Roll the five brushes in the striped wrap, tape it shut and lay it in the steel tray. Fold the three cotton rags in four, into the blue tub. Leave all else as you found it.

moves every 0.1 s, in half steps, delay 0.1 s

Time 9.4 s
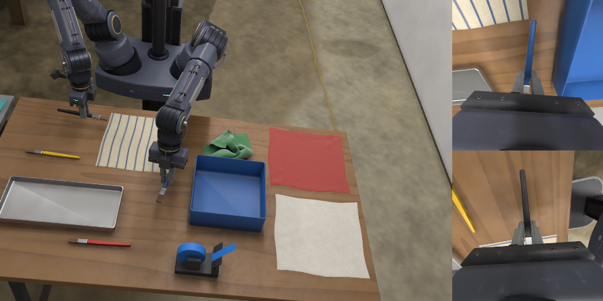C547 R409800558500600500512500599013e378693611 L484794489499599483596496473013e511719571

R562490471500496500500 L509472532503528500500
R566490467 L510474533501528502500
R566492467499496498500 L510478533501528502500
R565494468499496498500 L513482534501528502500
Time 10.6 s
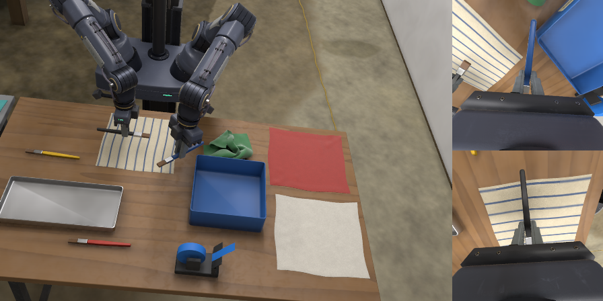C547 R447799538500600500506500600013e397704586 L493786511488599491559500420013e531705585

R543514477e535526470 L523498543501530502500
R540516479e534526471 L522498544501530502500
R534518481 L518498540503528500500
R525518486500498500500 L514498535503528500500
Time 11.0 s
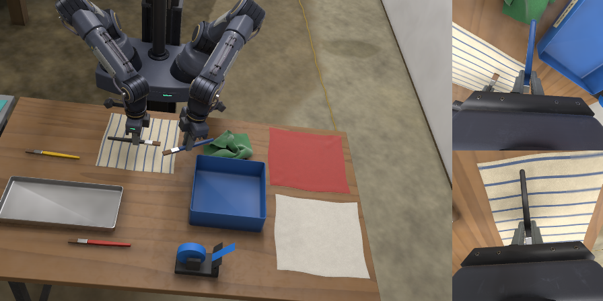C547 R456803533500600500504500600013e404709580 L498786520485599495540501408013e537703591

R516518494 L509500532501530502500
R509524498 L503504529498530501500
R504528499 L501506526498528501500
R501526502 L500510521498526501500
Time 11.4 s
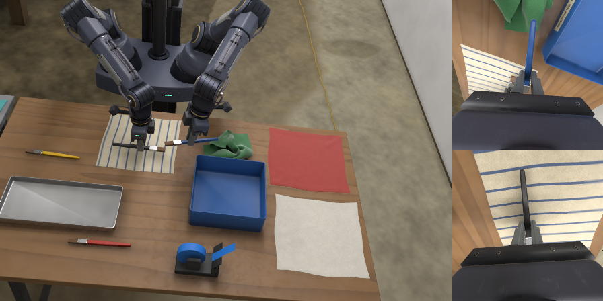C547 R459808531500600500504499600013e407713578 L499787526483599498519501402013e541702594

R500524503500500500517 L499510514498524501500
R500514503 L499504508498516501500
hold
hold
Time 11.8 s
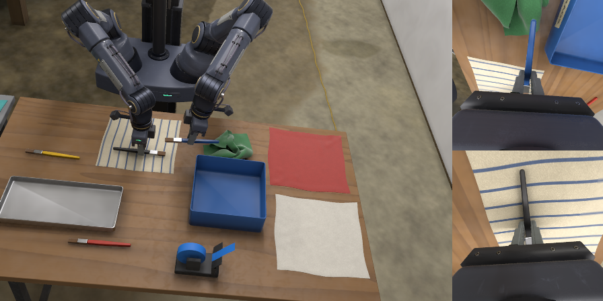C547 R459811531500600501504499600022e408714576 L500789528482598499507500400013e542702594

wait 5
R498498501
L497498503
hold
hold
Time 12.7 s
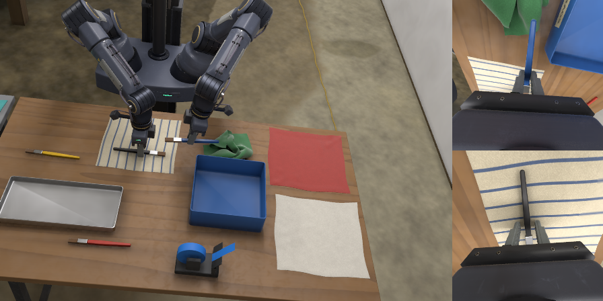C547 R459811531500600501504499600030e408714576 L499789528482598499508500400013e542702594

L498498501
hold
R497496503
R494482502 L498498501499502498500
R490464501499500498503 L497500503499504498500
R486454499 L494500505500504500500
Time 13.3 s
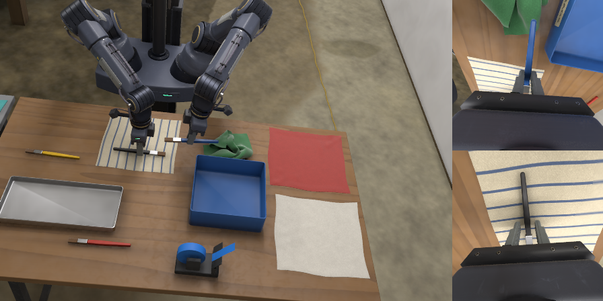C547 R458807531501600500503500600030e406712578 L499789528483599499506500400013e542702594

R480454498500500500505 L490502506498504501500
R469466498 L481504506498504501500
R454478495500502500500 L471504509500504500500
R434488493 L457508511502504499500
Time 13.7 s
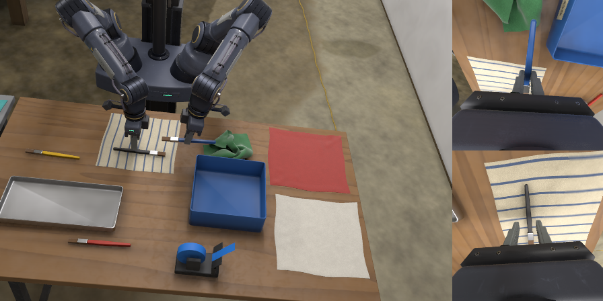C547 R451800530501600500504500600035e401708582 L495790529482598499503500400013e541703593

R416490490500502500500 L444510511500504500500
R400490488500504500500 L432512513500506500500
R395492487500504500504 L426514515
R389494487 L424516515500504500500
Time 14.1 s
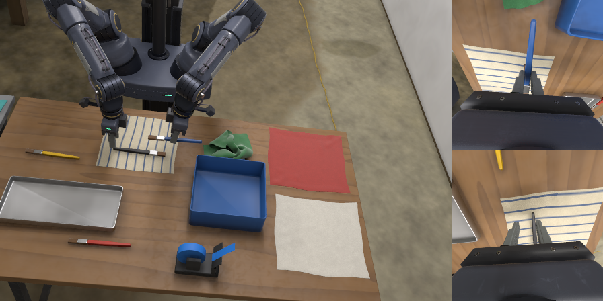C547 R431798527501600500506500600035e390706586 L481793531483598500500500400013e535703588

R389494487500502500505 L426518515500504500500
R399494489 L435518513498504501500
R407498490500504503500 L444518511498504501500
R413500490 L450518509
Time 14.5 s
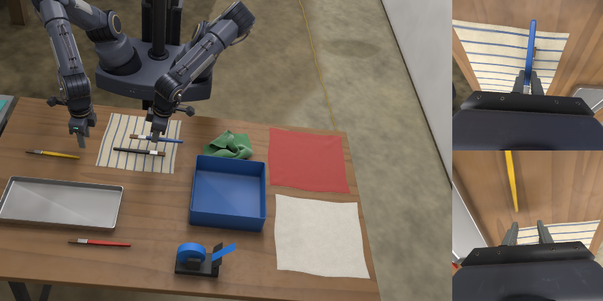C547 R408798525501600500508500600040e380706590 L467797534482598500497500400013e527705584

R417504492 L454518508
R424510494500502500500e464516504 L458522507
R427516494 L463524506500500500500
R442518494 L473524505
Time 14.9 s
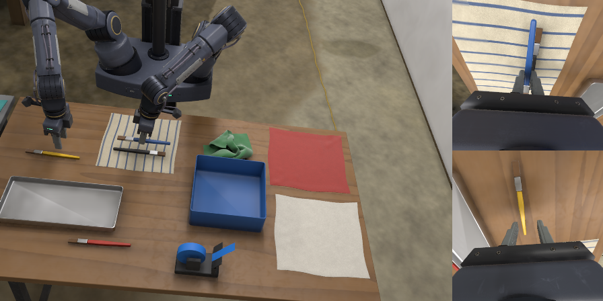C547 R391800523500600500510500600040e373709592 L457802535483598501496500400013e520708580

R458520497 L481524503
R477522498 L491524502
R492522499 L498524504500500500514
L503516503500500500513
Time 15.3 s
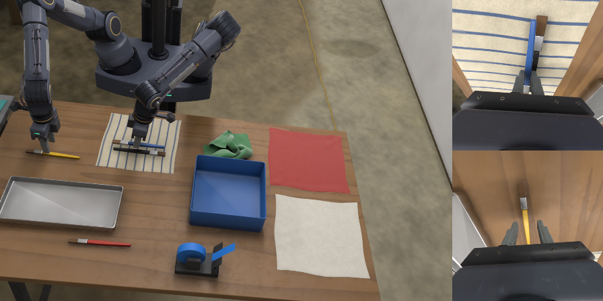C547 R385805522500600500510500600040e371712591 L454808535483598501496500400013e518711577

R501502502 L501504502
hold
hold
hold
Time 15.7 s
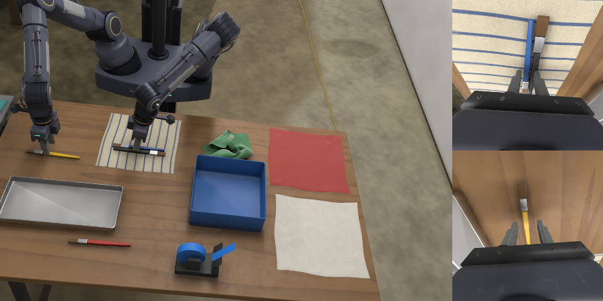C547 R385806522500600500510500600040e371712591 L454809535483598501496500400026e517711577

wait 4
R504498502 L504498502
hold
R501498502
hold
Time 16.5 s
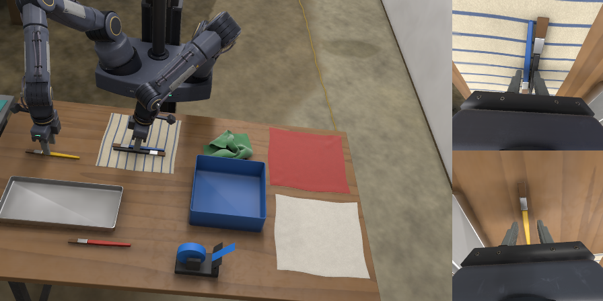C547 R385806522500600500510500600040e371712591 L455809535483598501496500400026e518711577

R501498502500502500500
R501500502500502500497 L501496502
R501506502 L503486500
R501514502 L506472500500500500503
R501518502 L507460502
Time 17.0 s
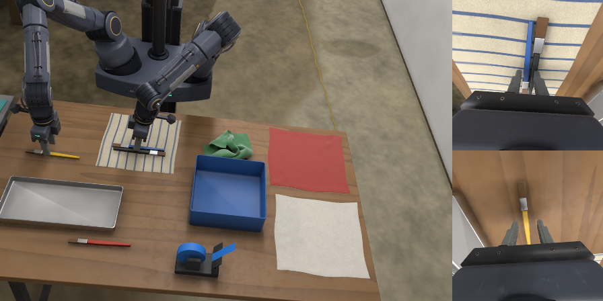C547 R385807522500600500510500599037e371712590 L455806535483598501496500400026e518710578

R501518502 L513456502500500500504
R501514502 L529460504499500498500
R501510502498500501497 L553468507499500496500
R501506502 L582472509499500493500
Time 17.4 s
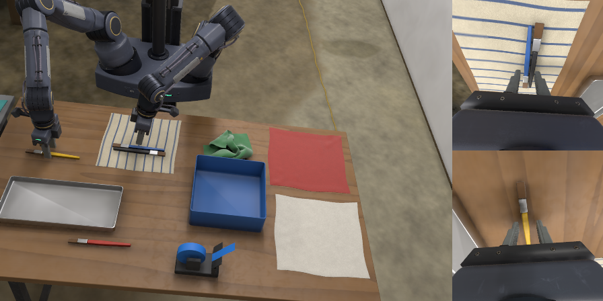C547 R385811522500600500510500599034e371714589 L460798535484599500496500400030e523705583

R501504502 L603474513501500492503
R501504502 L610476514501498492500
R501504502 L605480516
L584484512500500494500
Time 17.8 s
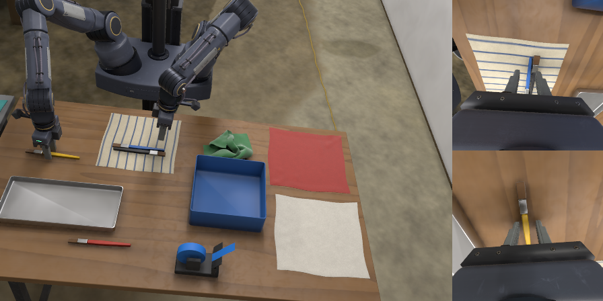C547 R385812522500600500510500599034e371714588 L481793538489599500497500400033e534699593

R501500502500500500497 L557490509501500492500
L528496505
L510498502500500497503
R500498503499500498497
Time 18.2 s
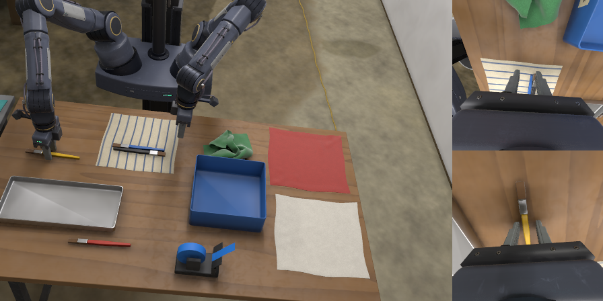C547 R385812522500600500511500599034e371715588 L492791539493600500497500400033e536698596

R500498503499500498495
hold
R501498502500498500495
hold
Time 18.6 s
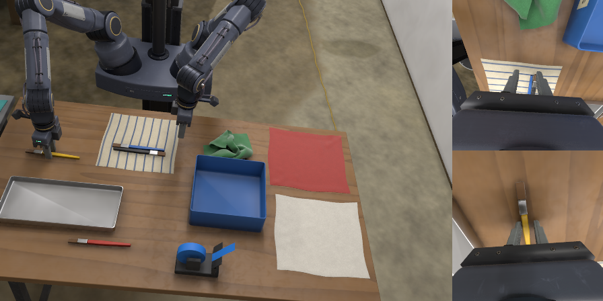C547 R385812522501600500510500599021e370714589 L492791539493600500497500400036e536698596

R500498500500500500495
hold
R501498502500500500495
hold
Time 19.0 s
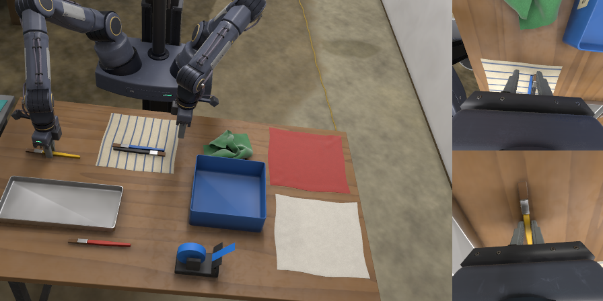C547 R385812522501600500510500600013e370715588 L492791539493600500497500400036e536698596

R500498503500500500496
hold
R501498502500500500496
R501498502500500500504
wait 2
R503482503
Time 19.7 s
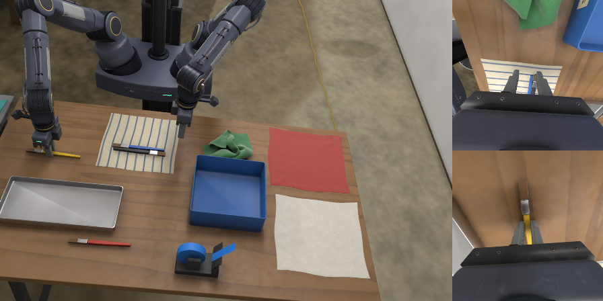C547 R385812522501600500510500600013e370715588 L492791539493600500497500400036e536698596

R508464503
R514452507
R520452512
R532462512
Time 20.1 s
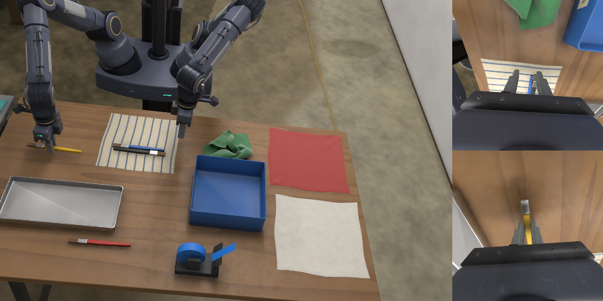C547 R388804523501600500510500600013e372710592 L492791539493600500497500400036e536698596

R546478514500498500500
R565484518
R579486522500498500500
R592486524500498500500
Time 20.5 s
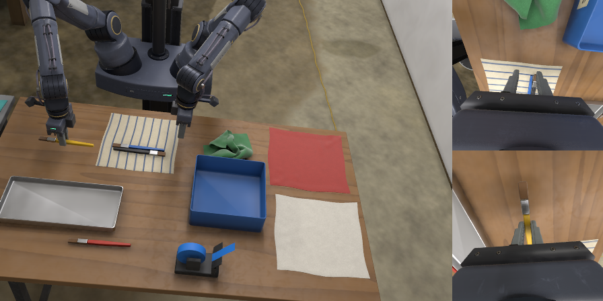C547 R401800526500600500509500600013e377706593 L492791539493600500497500400036e536698596

R601488527500498500500
R604490527
R604492527
R599494526502498499500
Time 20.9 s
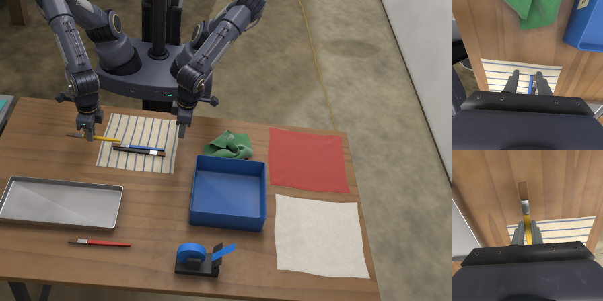C547 R423798532500600500508500600013e386703591 L492791539493600500497500400036e536698596

R589498524
R582504522500498500500
R578510520
R575518520500498500500
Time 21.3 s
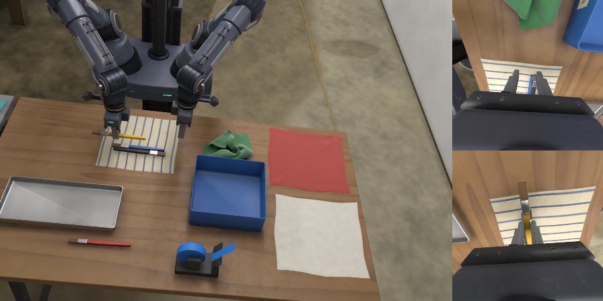C547 R442799536500600500506500600013e395703587 L492791539493600500497500400036e536698596

R569524520
R555526516499498498500
R537526510e520518480
R521524506
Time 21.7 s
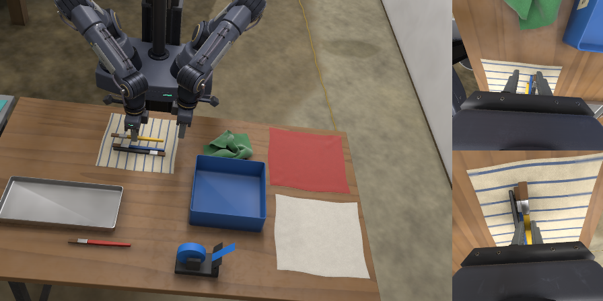C547 R454804539500600500505500600013e402706583 L492791539493600500497500400036e536698596

R505522503
R500518503
R498514501500500500514
R500508500500500500513
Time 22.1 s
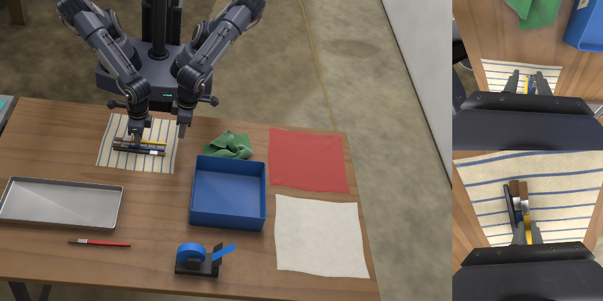C547 R455809540500600500505500600013e403708581 L492791539493600500497500400036e536698596

hold
R500498503
hold
hold
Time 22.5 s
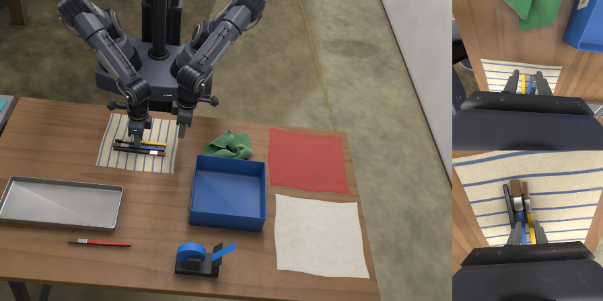C547 R455809540500600500505500600026e403708581 L492791539493600500497500400036e536698596

hold
hold
hold
hold
R498500501
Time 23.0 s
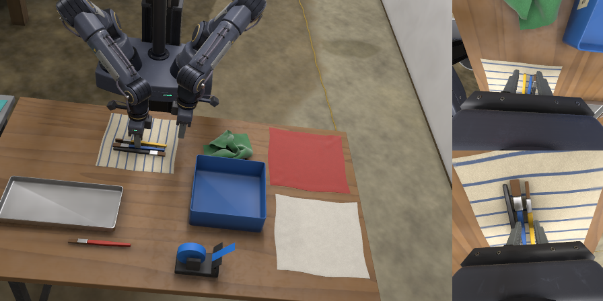C547 R455809540500600500505500600026e403708581 L492791539493600500497500400036e536698596

hold
R497498503
hold
hold
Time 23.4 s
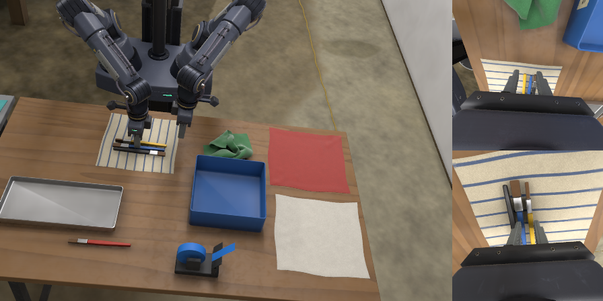C547 R455809540500600500505500600026e403708581 L492791539493600500497500400036e536698596

R498488501500500500503
R496476501500500500504
R493468501
R487466500500502500507
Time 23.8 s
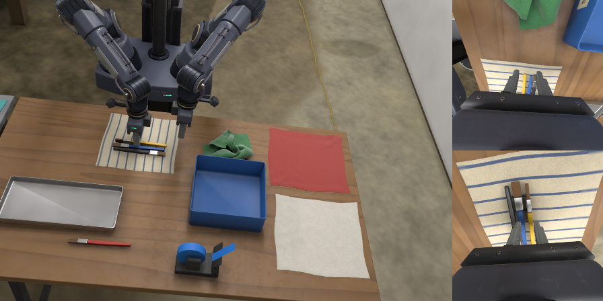C547 R454805540500600500505500600026e402707583 L492791539493600500497500400036e536698596

R466468500500508500500
R446474501500516500503
R436482502500520500500
R443488501500520500500
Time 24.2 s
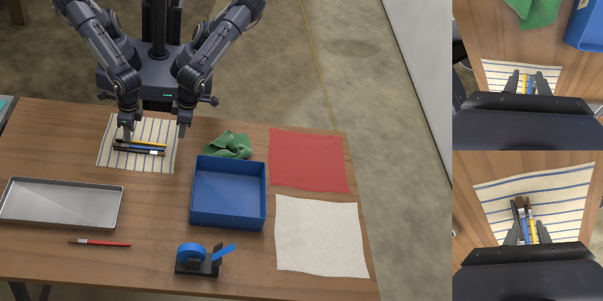C547 R444800539500600500515500599036e396703588 L492791539493600500497500400036e536698596

R464492501
R487496500500504500500
R498498501
hold
